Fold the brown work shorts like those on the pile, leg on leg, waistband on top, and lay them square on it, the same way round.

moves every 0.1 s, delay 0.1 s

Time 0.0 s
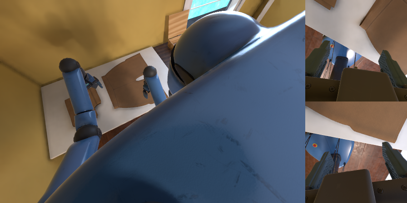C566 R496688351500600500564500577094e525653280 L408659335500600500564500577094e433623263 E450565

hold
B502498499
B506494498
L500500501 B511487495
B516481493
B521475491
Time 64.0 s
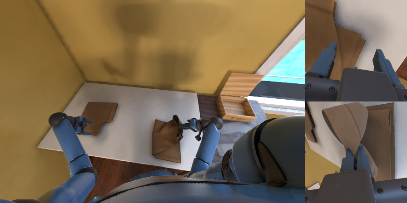C552 R547686334431568523569572494009e549657252 L393684330520595523508522403071e426652255 E488552

R505504500501501504500
R506506500500501505500
R507507499501500505500
R507508499501500506500
R507510499501500507500
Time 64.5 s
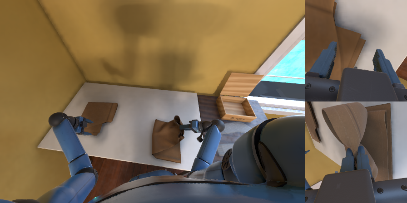C552 R550689334426563524564577495009e550657253 L393684330520595523508522403071e426652255 E488552

R507511499500500507500
R507511499500501508500
R507511500501501508500
R506512499501500507500
R505511499501500507500
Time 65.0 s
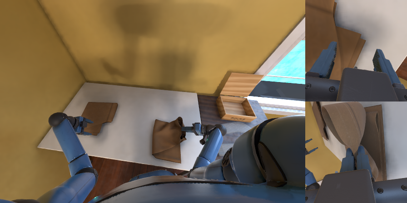C552 R554695334418551525552586495008e552657256 L393684330520595523508522403071e426652255 E488552

R504511500501500507500
R503510500501500507500
R503509499500501506500
R503507499500501505500
R502506500500500503500
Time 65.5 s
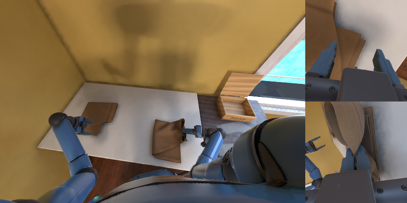C552 R556701333412539526540592496008e556657260 L393684330520595523508522403071e426652255 E488552

R501505500500500502500
hold
hold
hold
R500500500500500501500
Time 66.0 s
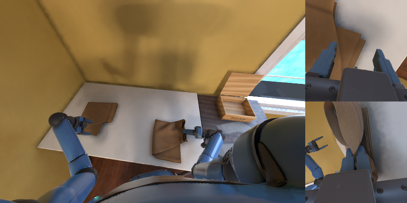C552 R556703333411536527536593496008e558657262 L393684330520595523508522403071e426652255 E488552

hold
hold
hold
R499497499500500500514
R498496499500500500521
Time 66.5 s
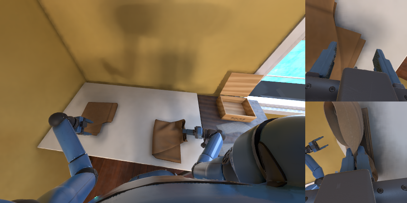C552 R556703333410535527536593496008e558657262 L393684330520595523508522403071e426652255 E488552

R498496500
R498495501501500500528
R499495500
R499496500500500500511
R498496500
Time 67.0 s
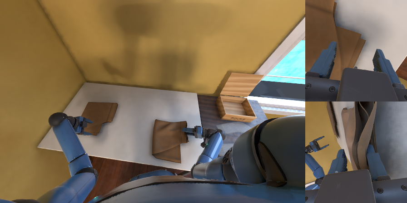C552 R555701333410535527536593497039e557657261 L393684330520595523508522403071e426652255 E488552

R498496500500500500510
R498496500
R499496500
R499497500
R500498500
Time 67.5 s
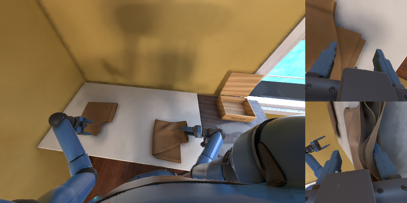C552 R555699334410535527536593497060e556657260 L393684330520595523508522403071e426652255 E488552

R504499499500500499500
R508499499500501498500
R510499499500501498500
R512499499501501497500
R514498499501502497500
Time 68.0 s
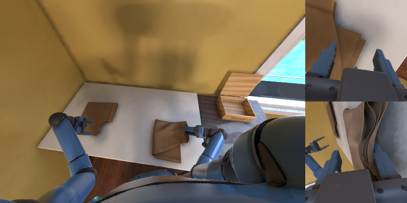C552 R557698333411537528538592497060e556657260 L393684330520595523508522403071e426652255 E488552

R514498499500502497500
R515498499500501496500
R516498499501501496500
R515498499501502496500
R514499499500502497500
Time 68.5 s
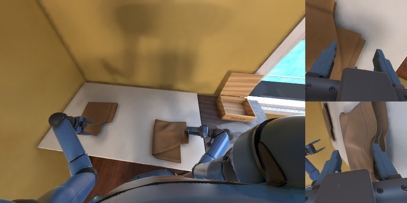C552 R565697333415543531544590497060e558657261 L393684330520595523508522403071e426652255 E488552

R513498499500502497500
R513498499501502497500
R511499499501501497500
R509499499500501497504
R505496499500501495500
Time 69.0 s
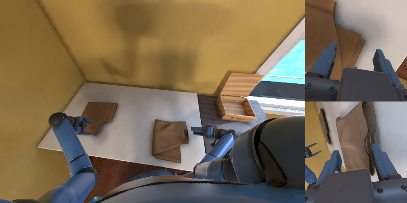C552 R573696332419547534549587496060e560656262 L393684330520595523508522403071e426652255 E488552

R502493499500501493500
R501489498500501490500
R501487498501502487500
R502486498501502486500
R502486498501502485504
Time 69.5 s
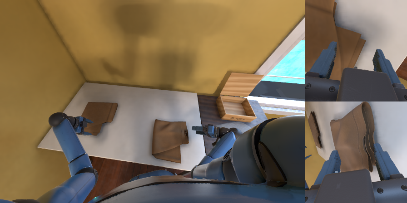C552 R574692331429560536562578495064e556657258 L393684330520595523508522403071e426652255 E488552

R502486498501502486500
R502486498501502487500
R502489498500501489500
R502491498500501491500
R501495499
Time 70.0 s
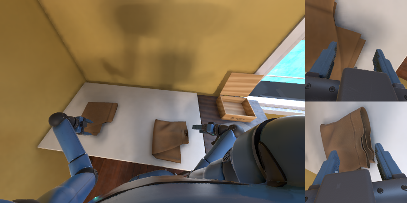C552 R576685330447575539580559493068e550657253 L393684330520595523508522403071e426652255 E488552

R500499500500500499505
hold
hold
R500499500
R500499500500500500497
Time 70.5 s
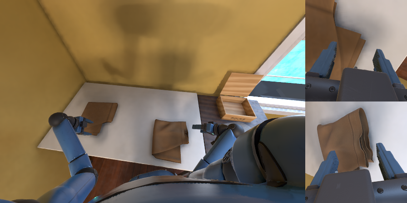C552 R576684330451578540583556493073e549657253 L393684330520595523508522403071e426652255 E488552

hold
hold
R495500502500500498500 L506500497500498499500
R489501504499500497500 L513501495500495499500
R484502504498500496500 L517501493499494499500
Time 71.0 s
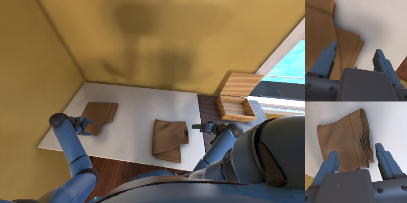C552 R574684331452579539584554493070e549657252 L395684329520595523511522403071e427652254 E488552

R482502505498500495500 L519502492499493498500
R480502507498499494500 L521502491499492498500
R478502507498499494504 L524502491499492498500
R476503508498500494500 L526502490498491497500
R475504509497500493500 L528503490498490497504
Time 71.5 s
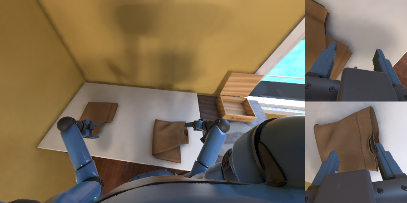C552 R563685334461585536589545491070e547657248 L407685325519595524525519405071e434655247 E488552

R474504509497500492500 L530503489499489498500
R472504509497500492500 L531503489499489497500
R471505509497499492500 L532503489498489497500
R470505510497499492500 L534504489498488497500
R470506511497499492500 L535504490498487497500
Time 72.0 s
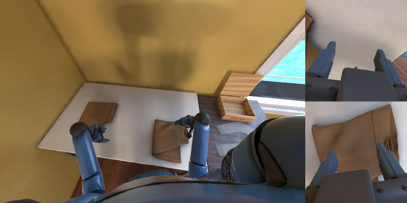C552 R548688340475592530595530489074e548657247 L424687319518595525546515412075e442657236 E488552

R470506511497500492500 L536504490498487496500
R470507510496500492500 L537504490498487496500
R470507510496499492500 L537504490498487497503
R471507509497499492500 L537505490498487497500
R472507509497500492500 L537505491499487496500
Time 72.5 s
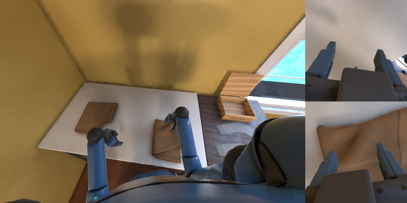C552 R531692345490597523599513489074e550657255 L444689314517595526567509426076e446657224 E488552

R473507509497500493500 L537505492499487496496
R474507509497499493504 L538505492498487496497
R476507508497499494500 L537505493498487497500
R477506508497500494500 L537505493498487497500
R480506507498500494500 L536505494498487496500
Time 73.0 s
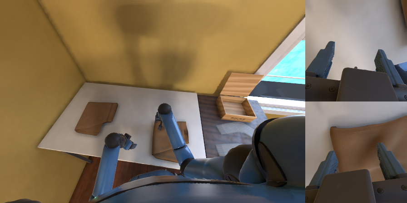C552 R517696350504598518599498489078e545656267 L464692309515595528584503446078e443656217 E488552

R482505506498499495500 L535505494498488496500
R484505505498499496500 L534505495498488497508
R488504504499500497500 L533505496498489497500
R493502502 L531505496498489497500
R498500501500500500503 L530504497498490497500
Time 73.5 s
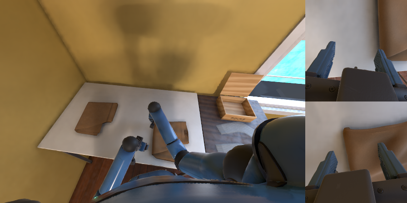C552 R509699353512598515599489489078e539654275 L483695306514595528594496466076e440657220 E488552

L528504497499491497500
L526503497499491497500
R500500500500500500497 L523503498499492498500
L521503499499493498500
L518503499499494498500
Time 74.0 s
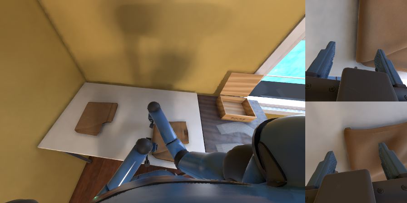C552 R508699353512598515599490489081e538654275 L498697305513595528598492483076e441657226 E488552

L514503499499495498500
R500499499 L509501499499497499500
hold
hold
R500500500
hold
